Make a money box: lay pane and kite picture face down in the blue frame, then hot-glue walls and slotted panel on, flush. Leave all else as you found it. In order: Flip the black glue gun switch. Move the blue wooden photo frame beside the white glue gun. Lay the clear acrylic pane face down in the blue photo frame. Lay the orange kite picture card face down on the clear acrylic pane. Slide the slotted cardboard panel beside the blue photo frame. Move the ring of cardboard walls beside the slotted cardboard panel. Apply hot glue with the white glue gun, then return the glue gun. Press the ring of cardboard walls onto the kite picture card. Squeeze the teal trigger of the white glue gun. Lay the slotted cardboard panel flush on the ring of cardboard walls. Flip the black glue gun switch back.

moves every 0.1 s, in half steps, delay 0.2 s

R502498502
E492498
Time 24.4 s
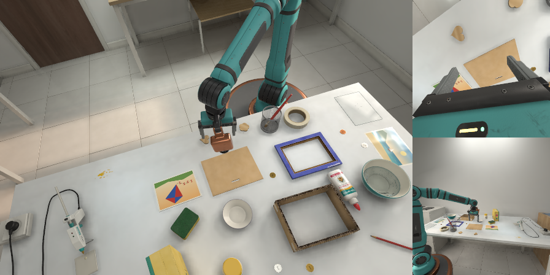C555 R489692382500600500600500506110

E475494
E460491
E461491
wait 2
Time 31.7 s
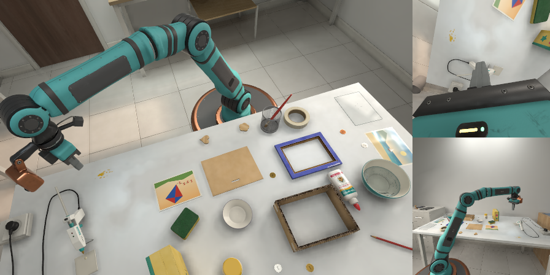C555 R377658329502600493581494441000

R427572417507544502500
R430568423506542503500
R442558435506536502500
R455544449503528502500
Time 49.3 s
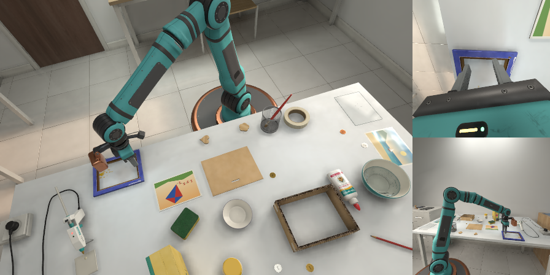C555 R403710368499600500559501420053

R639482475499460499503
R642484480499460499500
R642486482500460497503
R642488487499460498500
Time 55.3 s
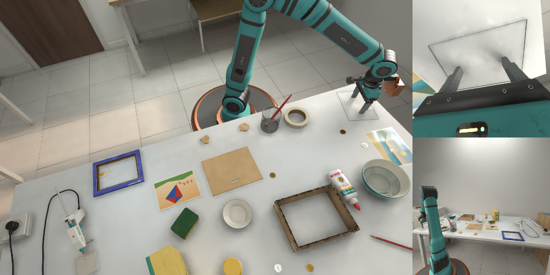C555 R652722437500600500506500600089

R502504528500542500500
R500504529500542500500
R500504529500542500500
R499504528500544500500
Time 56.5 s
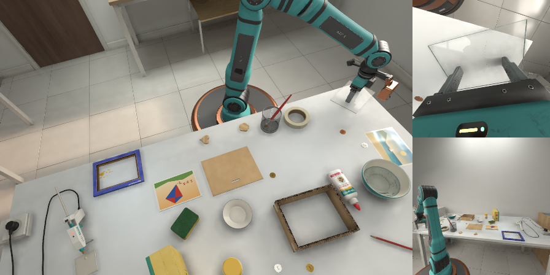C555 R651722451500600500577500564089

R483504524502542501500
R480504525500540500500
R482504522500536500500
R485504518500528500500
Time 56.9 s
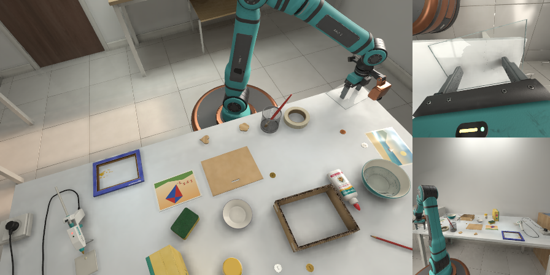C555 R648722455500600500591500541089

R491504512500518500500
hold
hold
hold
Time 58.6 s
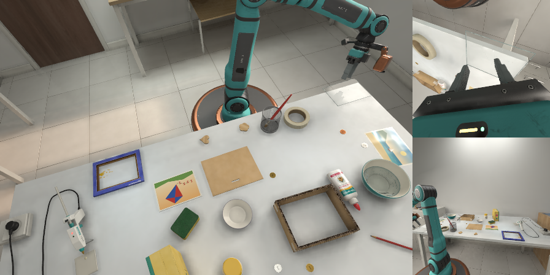C555 R641705465474585455563551559055

R491484526456456526492
R494488528456456524500
R493490529454456521500
R495492531453456518500
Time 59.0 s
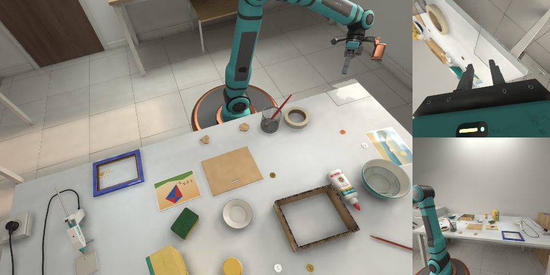C555 R640702470477563426534576555035

R495494531452456515500
R498500531451456512500
R499506532453458510497
R499514532456460506500
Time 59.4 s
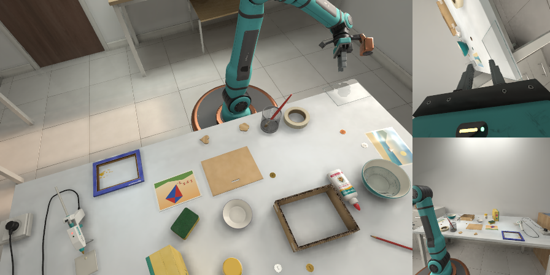C555 R639701476497535406511593534035

R499518531460464505500
R498520525468470504500
R499516518476478501500
R499508510488488501500
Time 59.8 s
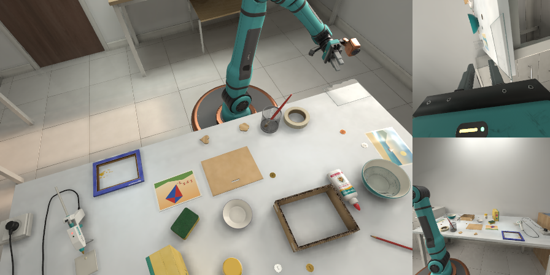C555 R639704482521508402501600508032

hold
hold
R498498501500500500500
hold
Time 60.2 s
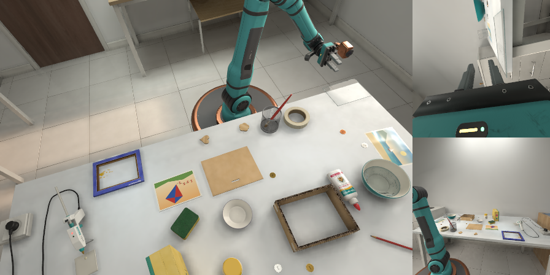C555 R639706484528500404500600500032

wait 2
R498512496
R501530490
R504554482
R506570476
R509568461
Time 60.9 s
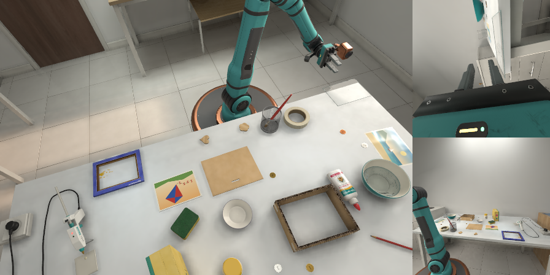C555 R640710482528500404500600500032

R511552450
R511528448
R509510456
R506500475
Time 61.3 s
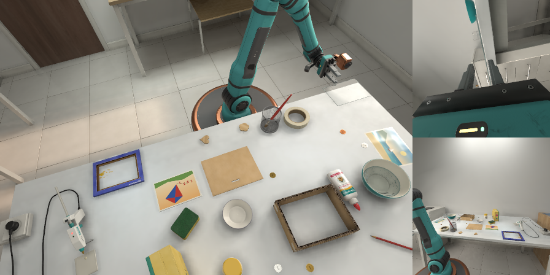C555 R642722475528500404500600500032

hold
hold
R498496501500500500468
hold
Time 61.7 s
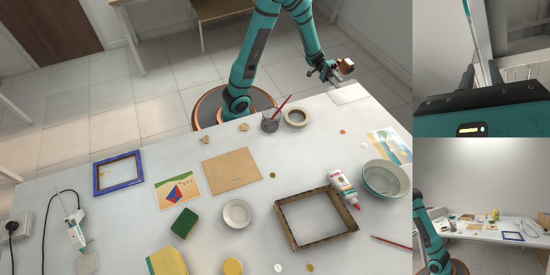C555 R643723470528500404500600500032

R500498500
hold
hold
hold
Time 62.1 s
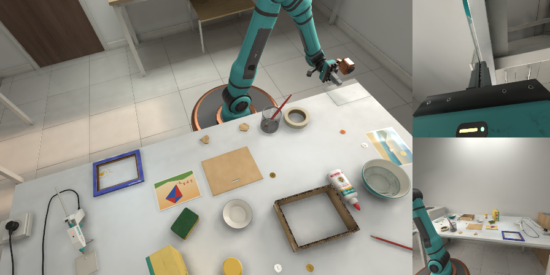C555 R643723470528500404500600500001

R496476495501500497500
R493452486504504496500
R486428455517510490500
R482418423531518484500
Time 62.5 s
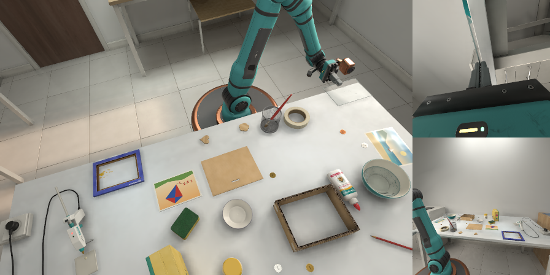C555 R643720470528501404500600501001

R475410399540524477500
R470408390543526474500
R467408387543528474500
R462410384543528474500
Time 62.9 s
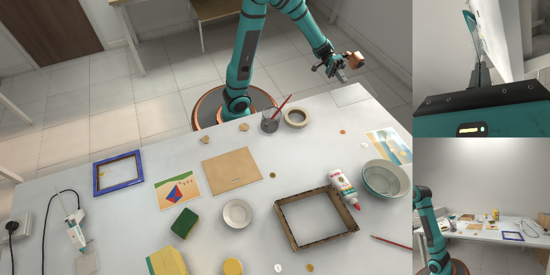C555 R640707457519515403510598517001

R456416384543528475500
R448420385540528473500
R438430384539530475500
R427438384535530476500
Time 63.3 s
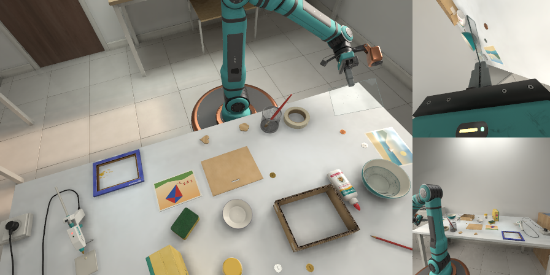C555 R632689432504544410534584542001

R419444388533530476500
R415448393530530474500
R411452400528530474500
R409454403525528474500
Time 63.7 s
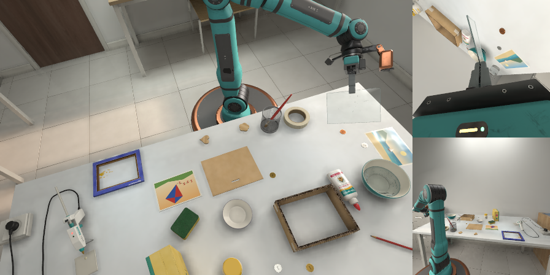C555 R619678410496564423555566551001

R407456409521528474500
R405456414520528473500
R403458419518528474500
R400460422515526472500
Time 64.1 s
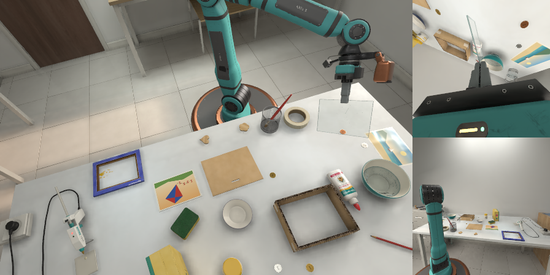C555 R602670392495577436575545549001

R399462422514526471500
R396462427511526470500
R395462427511526472500
R392464432507526473500
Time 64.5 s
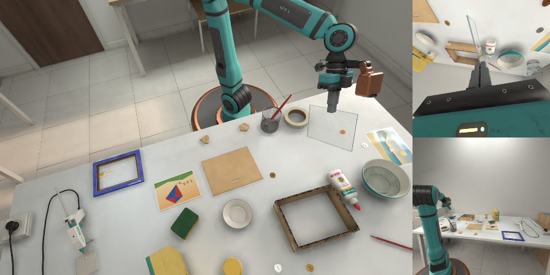C555 R583662377501584446589524539001

R388466434506526472500
R385470439505528472500
R382472439503526472500
R380474441502526474500
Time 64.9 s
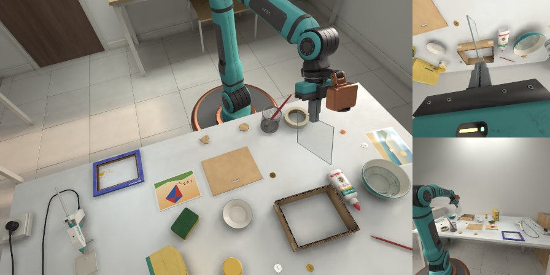C555 R562656364508586450597504524001

R376476445501526474500
R372478448500526474500
R364482451496526474500
R358486454497526476500
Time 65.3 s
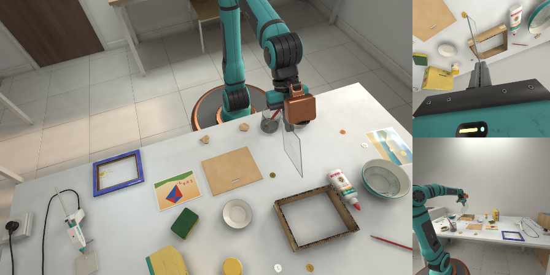C555 R540651353516585449599486507001

R355488460496528476500
R351490464495528476500
R346494471494526474500
R342500476493526475500
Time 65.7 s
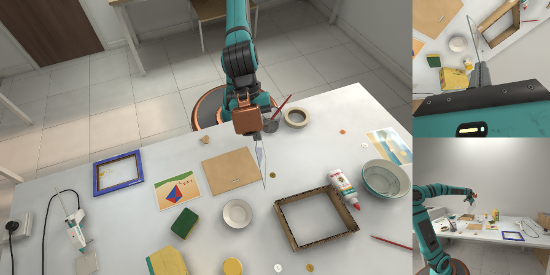C555 R513648345521580444595469491001

R342506484492526477500
R343510490491526477500
R343514496493524479500
R343518502492524479500
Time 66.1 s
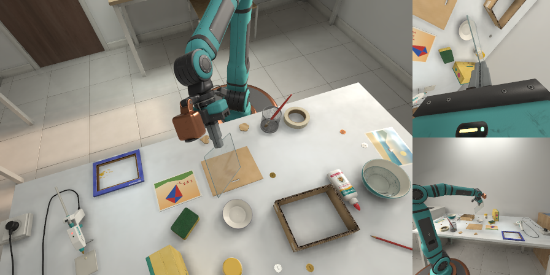C555 R484648340524574437585453478001

R344522510491522478500
R347528517490522478500
R347534522491522478500
R353540527491522480500
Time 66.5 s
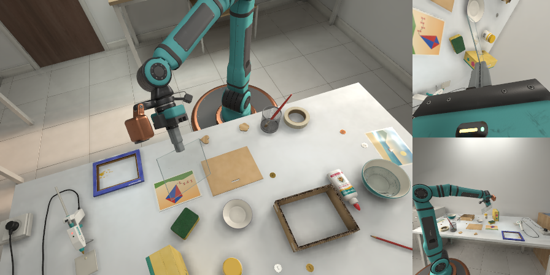C555 R454651341525566429574440469001

R361550534491520478500
R369560540492518477500
R380572544493516476500
R388576547492514476500
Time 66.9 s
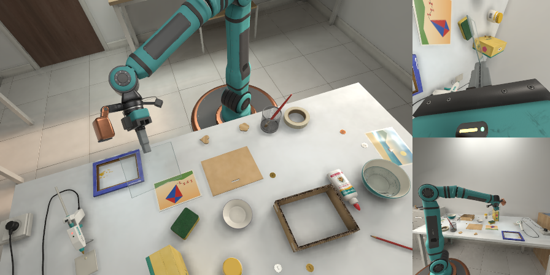C555 R427659346524558422559428464001

R395580548492512474500
R398582548494512475500
R405584548493512475500
R409582548493512477500
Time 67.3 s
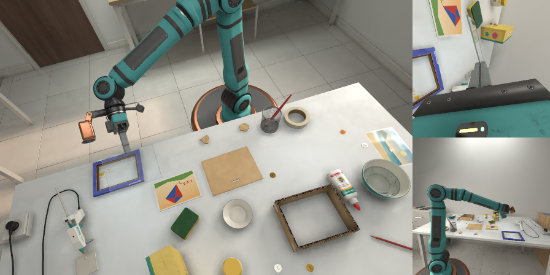C555 R405674355526550417543417464001

R413582549493512476500
R416582548493510475500
R418582547493510477500
R422580546493508478500
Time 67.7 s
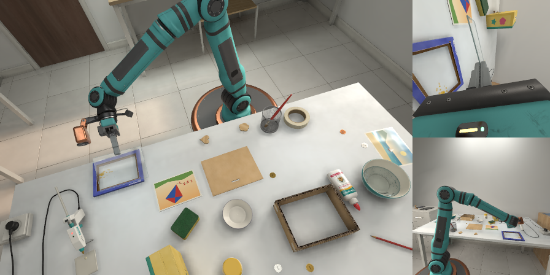C555 R387690364527542413526410465001

R439564536495506481500
R458544526497504488500
R479520515498504493500
hold
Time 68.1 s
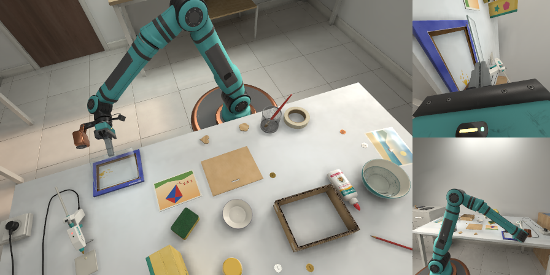C555 R374705372528535410511406467001

hold
hold
hold
hold
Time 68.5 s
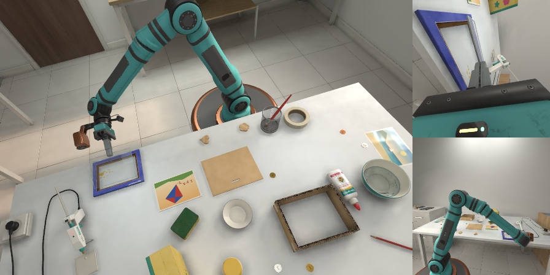C555 R372706373527534410509406467001

hold
hold
hold
R504496501
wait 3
R504508499
R509518498499498502500
R509524498
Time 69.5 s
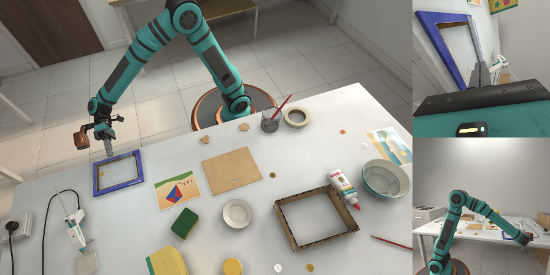C555 R372706373527534410509406467001

R507520498
R503512499
R502504501500500500521
hold
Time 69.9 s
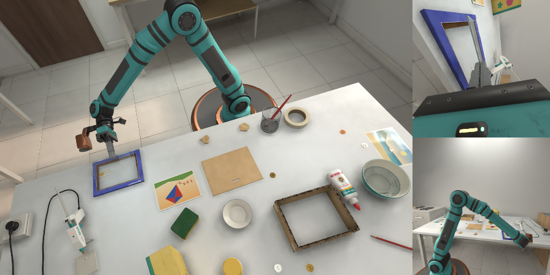C555 R373711372528534410510406468001

R501496503
hold
hold
R502498501506500502500
R501500503511500504500
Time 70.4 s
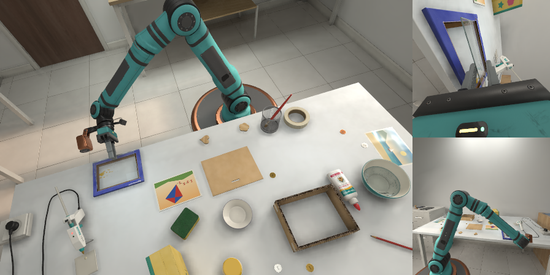C555 R373711372528534410510406468022

R501502503517500505500
R501504503521502506500
R499504502525502508500
R501504502526500510500
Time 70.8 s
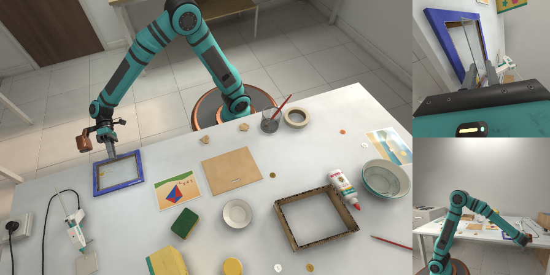C555 R373712372527542413512409460022

R501504502526500510500
R501504502527500508500
R501504504523500507500
R500504506519500506500
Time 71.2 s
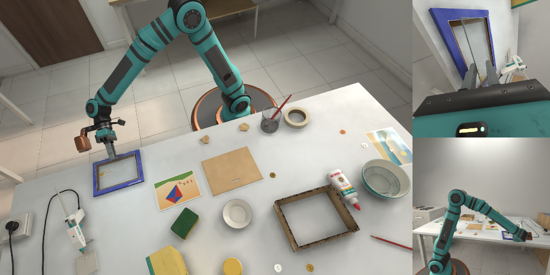C555 R373714372524557422517418445022

R500502508513500504500
R498498512
R497498516
R497496516
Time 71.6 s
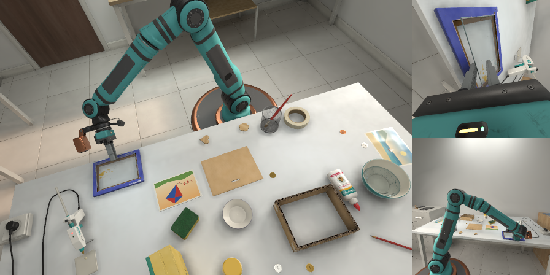C555 R373715373522567429519426436022

R497490518
R496484520
R495476524
R495472524
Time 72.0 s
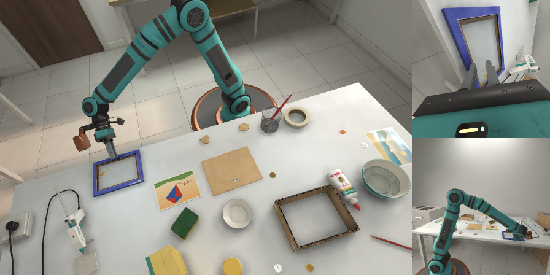C555 R372714376522567429519426436022

R497478518
hold
hold
hold
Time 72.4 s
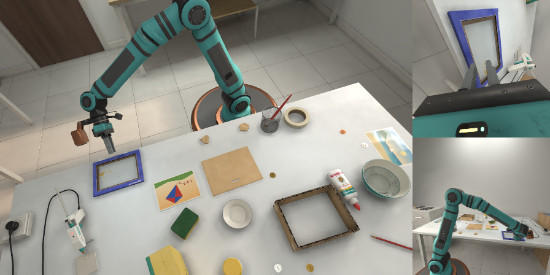C555 R371710380522567429519426436022

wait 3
R517492493503490505500
R537486482507480511505
R562480470512466516500
R579478462515458521519
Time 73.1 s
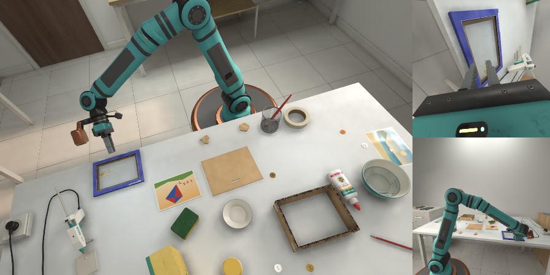C555 R372710379523568431523427436022

R593480454518448527500
R603484450519442530518
R607488448520438530500
R608490448518438531518
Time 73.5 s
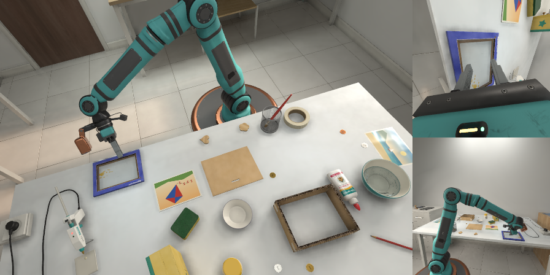C555 R388707371530579446551439439052

R604494447517438530500
R603494445516438530510
R602496444514438531500
R602498444515438531500
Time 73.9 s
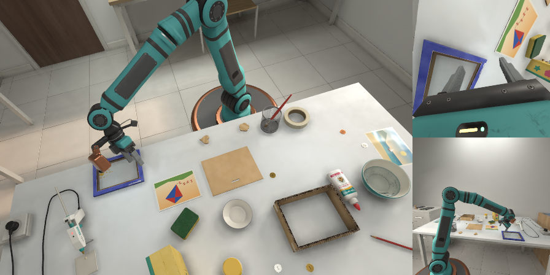C555 R408706360530591470583460461087

R600502444513438532500
R599506443512438532500
R592510448511442531500
R583512452509448528500
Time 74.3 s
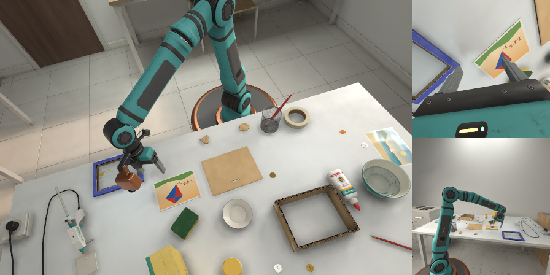C555 R427706349518598489598482497088

R565512461508458521500
R549510471505470515500
R527506485502484509500
R512500495
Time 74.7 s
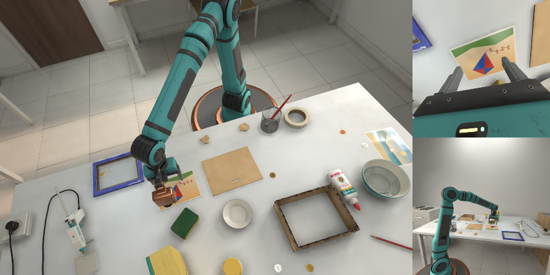C555 R441709340502600499596498529088

hold
hold
hold
hold
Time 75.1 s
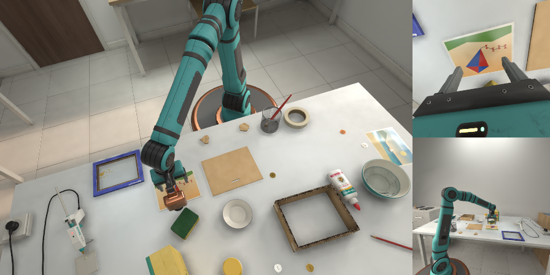C555 R444710339500600500594500533088

hold
R501514503
R501532503
R501552503
R501558504
R501548503500500500500
